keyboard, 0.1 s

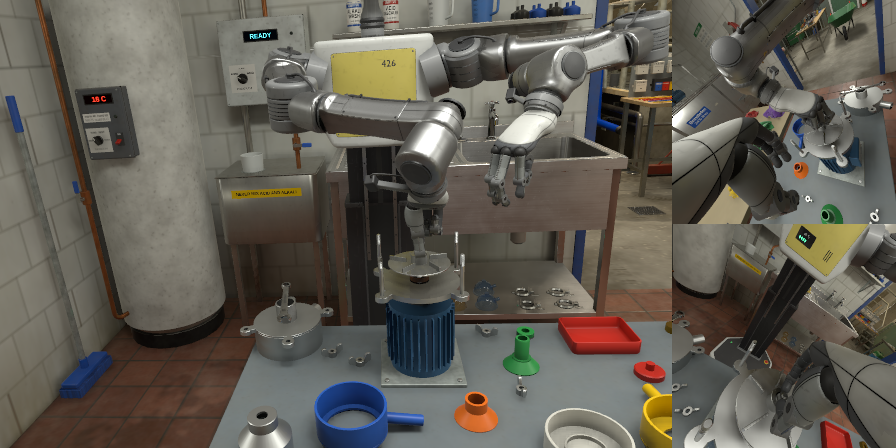R 132 359 853, -1 100 0, 22 0 98, 3, tips 17 36 122, 19 63 123, 7 48 68, -11 46 60. L 296 260 858, 0 100 0, 77 0 64, 40, tips 14 -22 134, 26 -78 135, 7 -79 135, -11 -43 71. Base. Camera 602, -2 32 95, 100 7 0

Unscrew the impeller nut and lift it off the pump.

R> r1 w1 e1 thumb 0 -1 0
